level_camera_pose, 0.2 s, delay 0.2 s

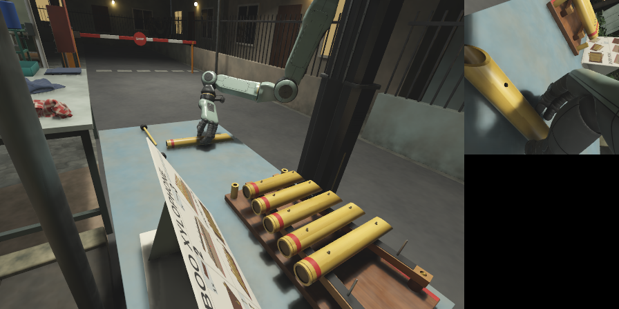R -101 427 930, -37 92 -9, 43 9 -90, 46, tips 20 24 149, 31 88 150, 8 88 150, -13 49 80. Base. Camera 463, 4 48 88, 100 -9 0
R475607482463592491543509410046t500500500i500500500m500500500r500500500 B500500500

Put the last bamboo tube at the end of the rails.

R475609482463592491544509410045m500499500
